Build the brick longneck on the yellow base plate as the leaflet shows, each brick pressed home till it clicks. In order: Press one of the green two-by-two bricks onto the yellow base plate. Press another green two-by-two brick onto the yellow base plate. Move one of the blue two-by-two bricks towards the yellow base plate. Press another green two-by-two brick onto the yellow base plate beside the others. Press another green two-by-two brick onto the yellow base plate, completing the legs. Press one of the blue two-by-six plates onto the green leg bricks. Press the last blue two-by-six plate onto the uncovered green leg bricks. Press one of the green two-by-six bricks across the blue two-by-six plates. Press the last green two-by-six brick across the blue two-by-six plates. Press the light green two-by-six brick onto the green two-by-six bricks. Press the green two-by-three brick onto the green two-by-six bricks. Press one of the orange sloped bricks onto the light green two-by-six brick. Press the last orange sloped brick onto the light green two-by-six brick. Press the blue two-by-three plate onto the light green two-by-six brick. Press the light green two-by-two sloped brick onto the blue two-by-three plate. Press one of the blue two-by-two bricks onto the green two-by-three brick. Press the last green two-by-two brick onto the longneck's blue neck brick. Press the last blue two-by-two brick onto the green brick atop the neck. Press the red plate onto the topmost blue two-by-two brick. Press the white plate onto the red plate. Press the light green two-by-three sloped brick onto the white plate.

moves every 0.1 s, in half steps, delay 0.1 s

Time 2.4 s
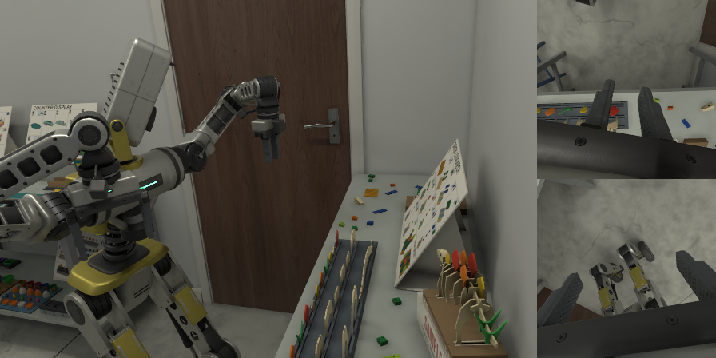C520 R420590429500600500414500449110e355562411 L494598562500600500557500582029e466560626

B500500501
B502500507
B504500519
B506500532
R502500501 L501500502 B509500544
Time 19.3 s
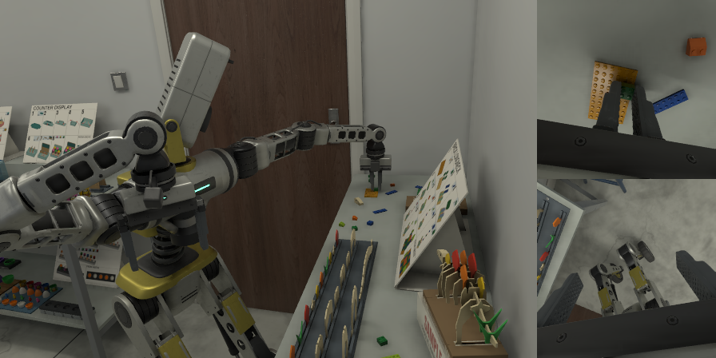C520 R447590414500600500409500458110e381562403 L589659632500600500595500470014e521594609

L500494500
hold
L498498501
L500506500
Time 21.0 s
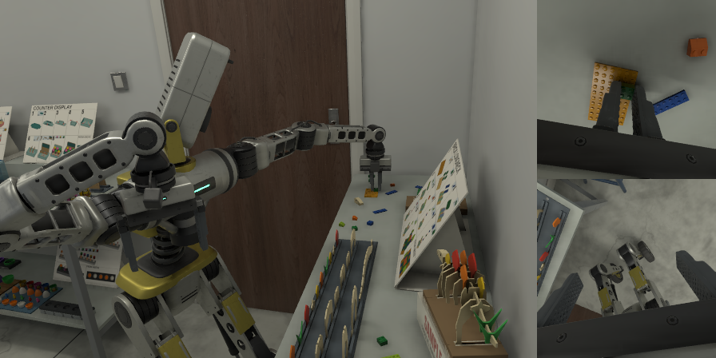C520 R447590414500600500409500458110e381562403 L588660632501600500595500470014e521594609

L500502500500500500500
hold
hold
L500502500500500500510
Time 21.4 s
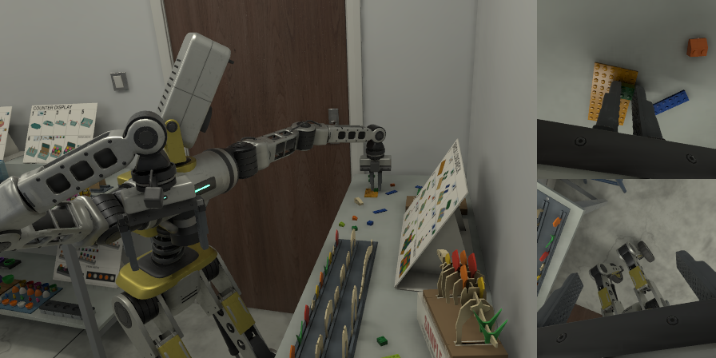C520 R447590414500600500409500458110e381562403 L588660632500600500595500470014e521594609

L500502500500500500507
hold
hold
L500496500
L499478498
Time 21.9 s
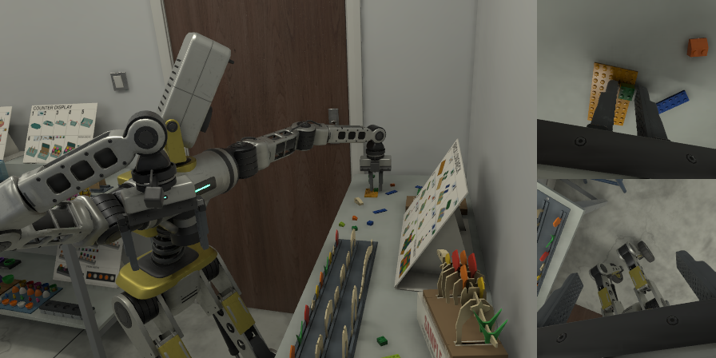C520 R447590414500600500409500458110e381562403 L588660632501600500595500470021e521594609

L497458488500498500540
L492448461498496501540
L486450431500496500540
L481458408500494500511
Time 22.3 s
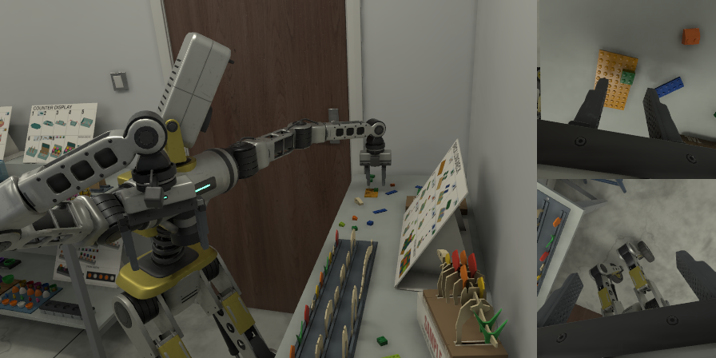C520 R447590414500600500409500458110e381562403 L588654630500600500596500471042e517593612

L476468397500492500500
L475478391501492502500
L476484386499490502500
L478486386498490501500
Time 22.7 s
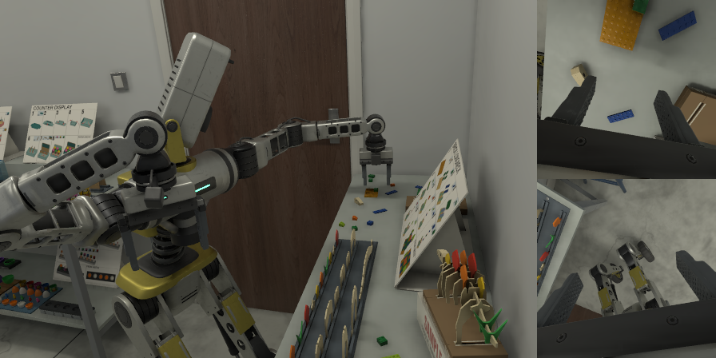C520 R447590414500600500409500458110e381562403 L583645607501600501597499476069e511593616

L476488386498490501500e512504493
L476490386499490502500e521504486
L476490386499490502500e528500480
L476490386498490501500
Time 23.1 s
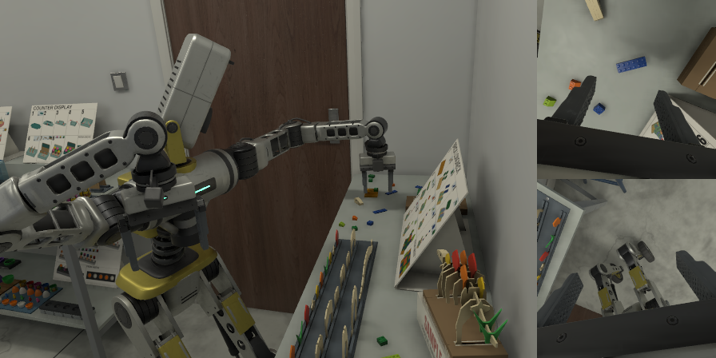C520 R447590414500600500409500458110e381563403 L578642583501600501599499484069e513593615

L476492386498490501500
L476494386499488502500
L476494386499488502500
L476492388498488501500
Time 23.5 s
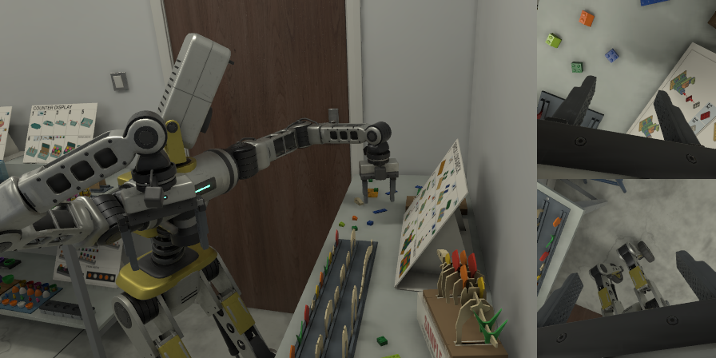C520 R447590414500600500409500458110e381563403 L573640559500600501600500492069e521593608

L476494388500488500500e549492443
Re498496501 L476494388500488500500e549486437
L476494388500490500500
L476494388498490501500
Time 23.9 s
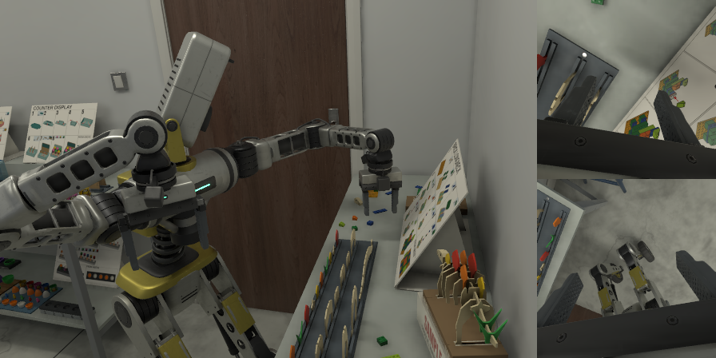C520 R447590414500600500409500458110e381562403 L568639535500600501600500501069e532591596

L476498388498488501500
L476498388500488500500
L478498388500488500500e533488406
L476498388498488501500
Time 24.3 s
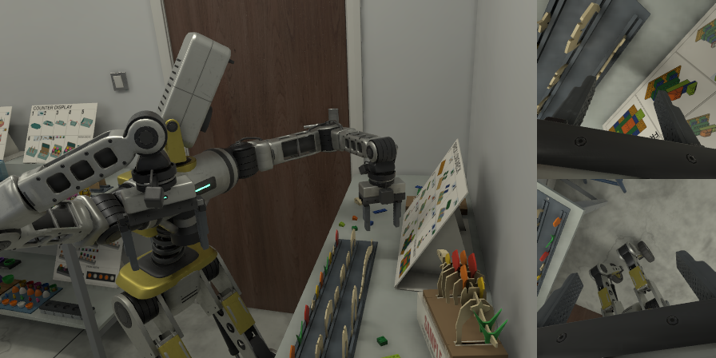C520 R447590414500600500409500458110e381562403 L563638511500600501600500509069e541590579

L476498388498490499500
L476502388500490500500
L476504386500490500500
L476506386498490501500
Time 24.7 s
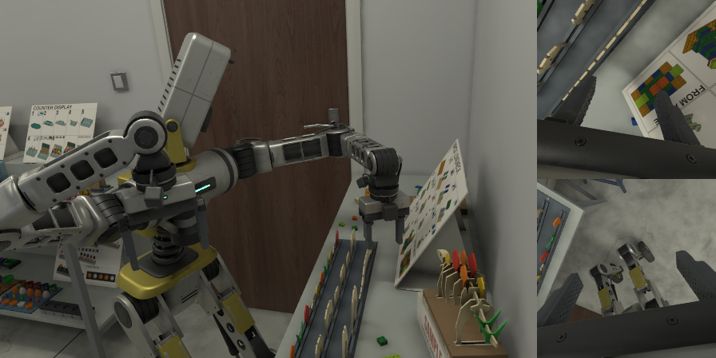C520 R447590414500600500409500458110e381562403 L558638486500600501598500518069e546588557

L476508388498490499500e488498393
L477512390499490498500e478498396
L479514390499492498500e469500390
L479522390500492500500e457508393
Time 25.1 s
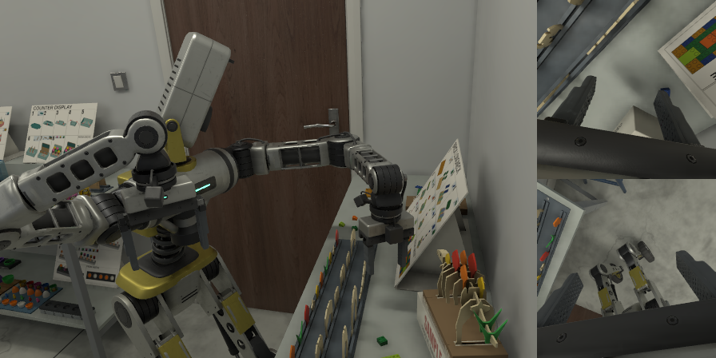C520 R447590414500600500409500458110e381562403 L552639462500600501597500525069e543588533

L480532394498492501500e449514394
L482544410498494499500
L487552427499494498500
L492554455499496498500
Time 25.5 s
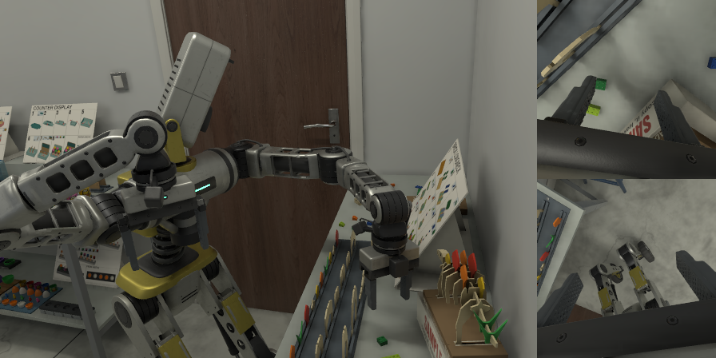C520 R447590414500600500409500458110e381562403 L547646440499600501595500531069e533591510

L498548478
L503528495
L502510499
hold
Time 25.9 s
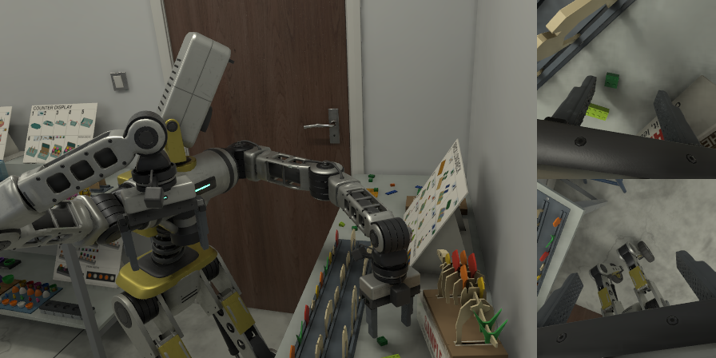C520 R447590414500600500409500458110e381562403 L546655434500600501595500532069e526596503

L502500501500498500500
hold
hold
L500514500
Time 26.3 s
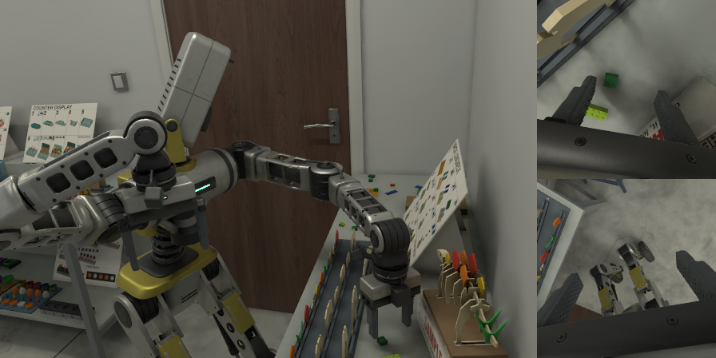C520 R447590414500600500409500458110e381562403 L546655434500600501594500533069e527596503

L499526498498502501500
L499526498
L502518499
L502510499
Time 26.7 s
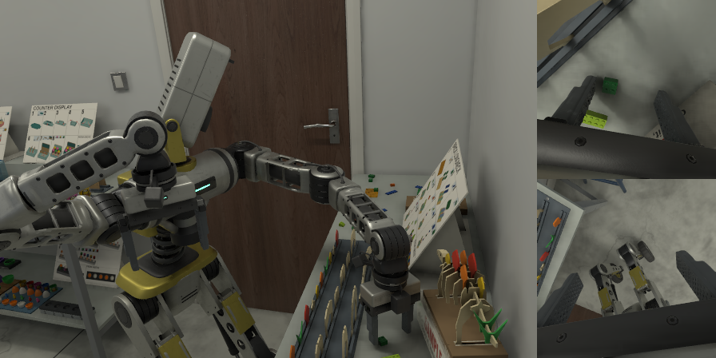C520 R447590414500600500409500458110e381562403 L546660434500600500595500532069e526598503

hold
hold
L498500501500500500460
L498500501500500500460
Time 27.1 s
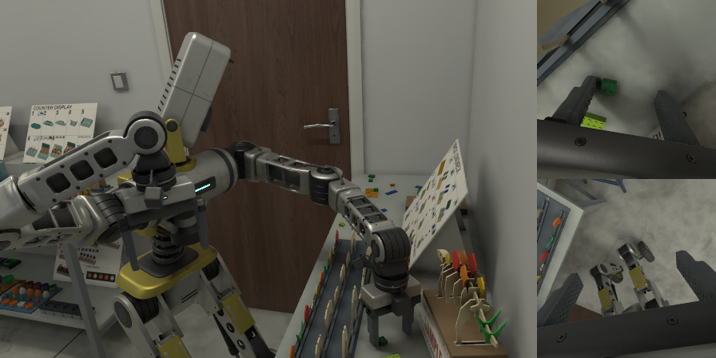C520 R447590414500600500409500458110e381562403 L547661434500600500595500532068e526599503

L500500500500500500460
L502500499500500500471
hold
hold
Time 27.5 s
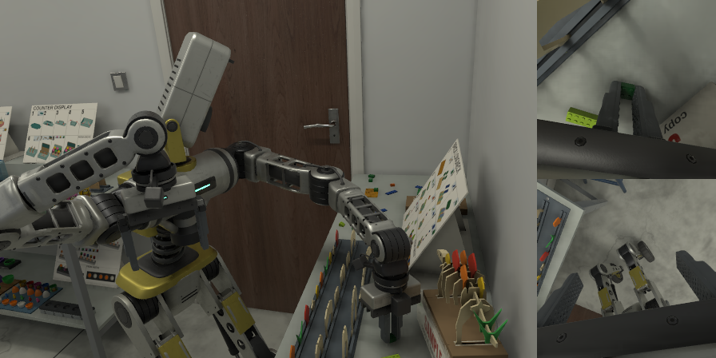C520 R447590414500600500409500458110e381562403 L547661434500600500595500532015e526599503

L498498501
L499480502
L502456506
L505434517500502500500
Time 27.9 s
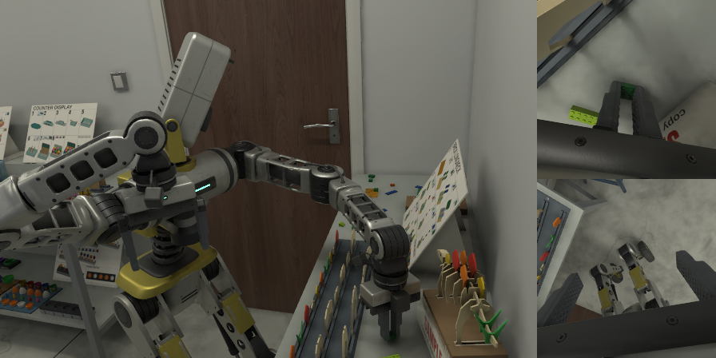C520 R447590414500600500409500458110e381562403 L546659434500600500595500532014e527598503

Re498500501 L507422535500506500500e534456543
L510426561500508500500e549454568
L514438583501506502500
L516454597501506502500
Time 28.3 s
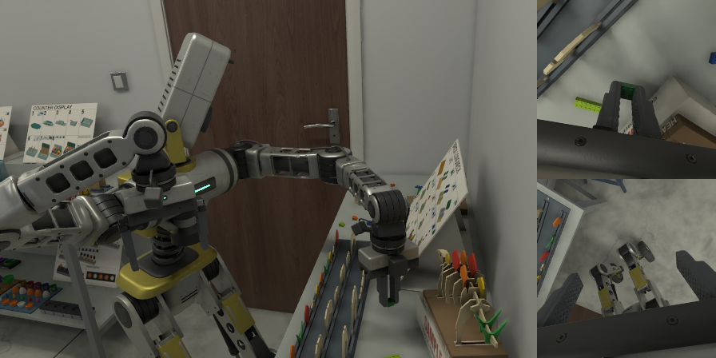C520 R447590414500600500409500458110e381562403 L548642444501600499596500528014e534590512

L518466605502508501500
L518476607502510501500
L519484609502510501500
L519490609501510502500
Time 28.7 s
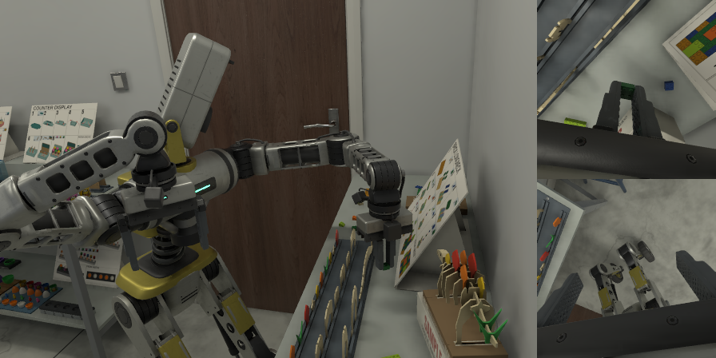C520 R447590414500600500409500458110e381562403 L552635466500600500597500522014e543587535

L519494611501510502500e509500609
L519498611500510500500e501498603
L519502611502510499500e493502603
L519504609502510501500
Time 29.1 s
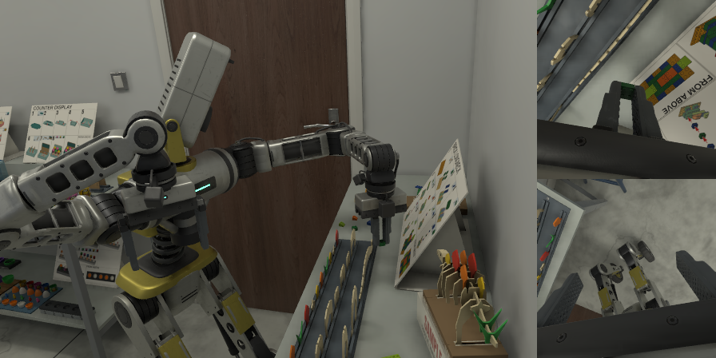C520 R447590414500600500409500458110e381562403 L556634489500600499599500515014e546587558

L519504609501510502500
L519506609500510500500
L519506609502510499500
L519506609502512499500
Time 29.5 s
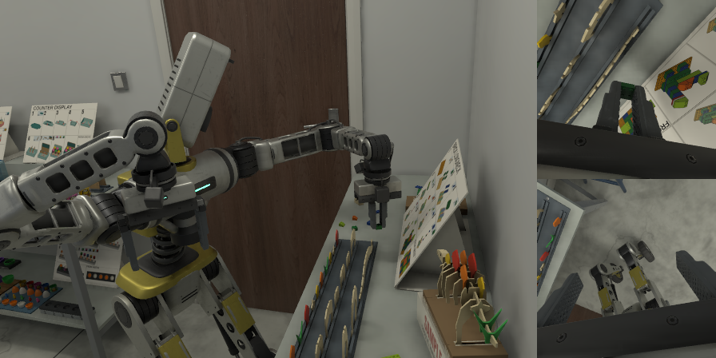C520 R447590414500600500409500458110e381562403 L560635513500600499600500508014e541589580

L519508609500512500500
L519510609500510500500
L519510609502510499500
L519510609502510499500
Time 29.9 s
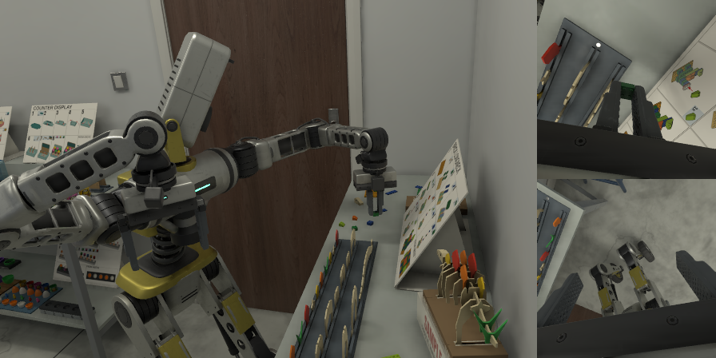C520 R447590414500600500409500458110e381562403 L564637536500600499600500499014e531591598

L519510609500510500500
L519512609500512500500
L518512607502512501500e450508544
Re502502499 L518512607502510499500e454512535
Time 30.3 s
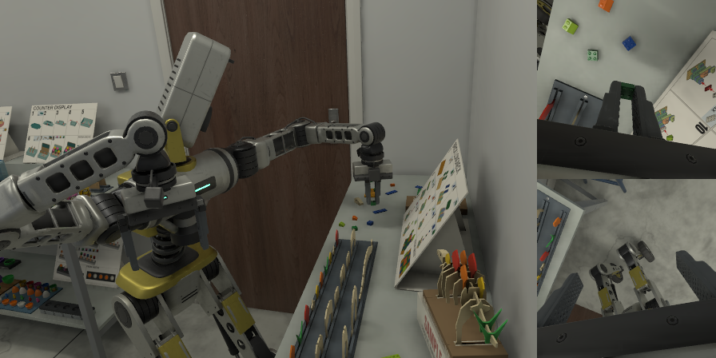C520 R447590414500600500409500458110e381562403 L568639560500600499600500491014e519592610

L519512609500510500500
L519514609500510500500
L519516609502510499500
L518514607502510499500
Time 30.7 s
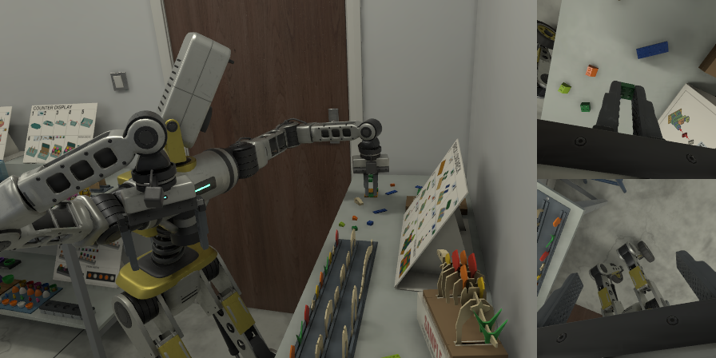C520 R447590414500600500409500458110e381562403 L572642583500600499599500484014e510594617

L518514607500510500500
L518516607500508500500e487504506
L518518607501508498500e495506503
L518520607501508498500e502502499
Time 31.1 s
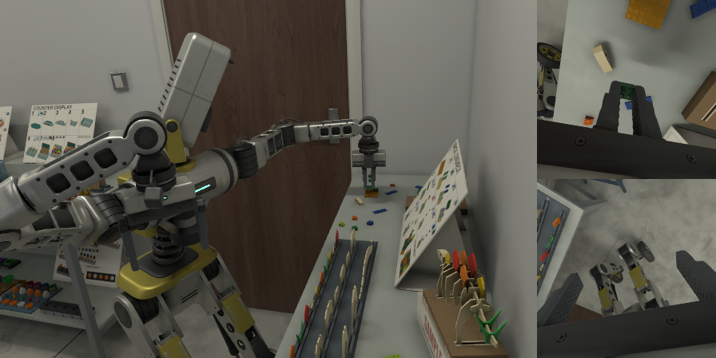C520 R447590414500600500409500458110e381562403 L575645603499600499597501478014e506594619

L518522605502508499500e509500494
L517526595502506499500e518502489
L515530581502506499500
L513532557
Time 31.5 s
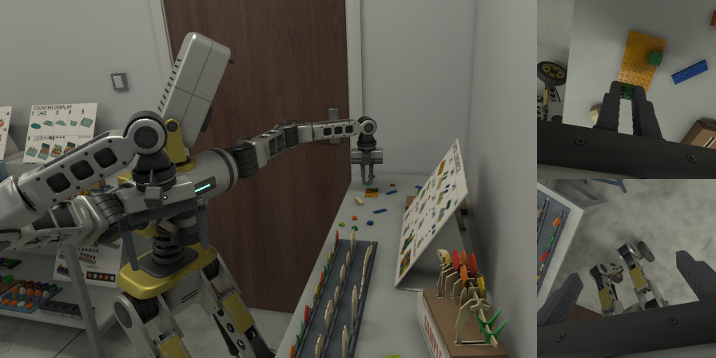C520 R447590414500600500409500458110e381562403 L579651628500600499596500472014e507594618

L507530535
L504518515502502499500
hold
hold
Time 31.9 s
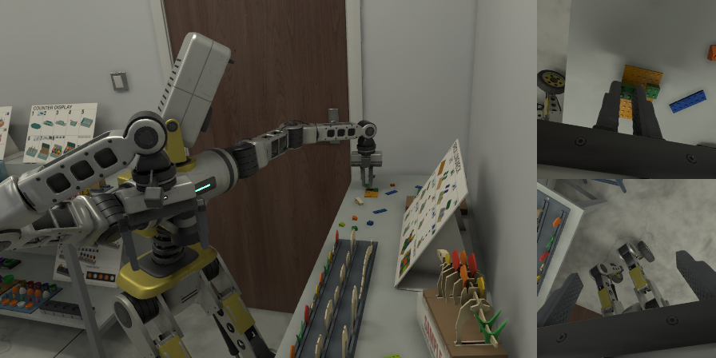C520 R447590414500600500409500458110e381562403 L581656635500600500596500470014e511595616

hold
L501508498
L501514498
L499516498
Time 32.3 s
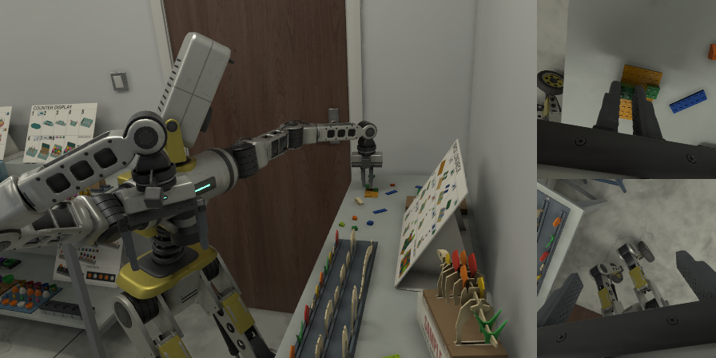C520 R447590414500600500409500458110e381562403 L581657634500600500595500470014e511595616

L500512500
L500512500
L500510500
L500506500
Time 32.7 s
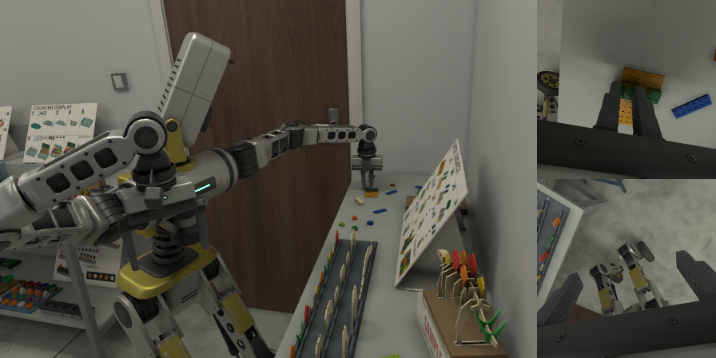C520 R447590414500600500409500458110e381562403 L581659634500600500595500470014e512595616

L500506500498500501500
hold
hold
L500500500
L500496500
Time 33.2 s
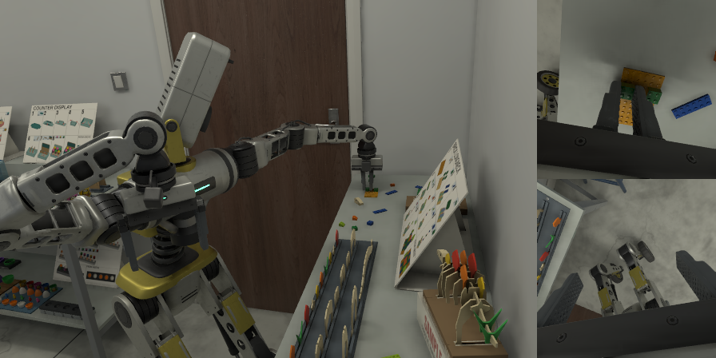C520 R447590414500600500409500458110e381562403 L581659634500600500595500470014e512595615

L498494501
L498498501
L501506502
L501510502
